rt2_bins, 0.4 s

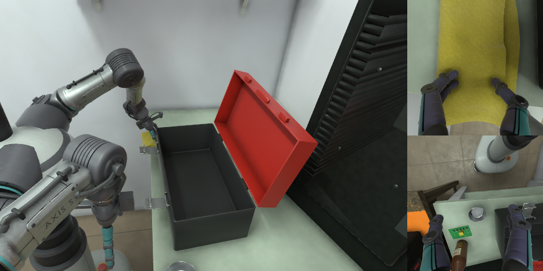R 220 -220 221, 0 0 -100, 0 100 0, 83, tips 0 -50 96, 8 49 97, -8 49 97. L 311 356 18, 44 7 -89, 2 -100 -6, 44, tips 0 28 97, 8 -27 97, -8 -27 97. Camera 300 -511 634, 18 80 -57, 98 -18 6

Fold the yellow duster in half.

0 128 128 128 128 128 128 0 128 128 128 128 128 128 128 128 128 122 131 127 128 128 122 120 128 128 128 128 128 128 128 128 127
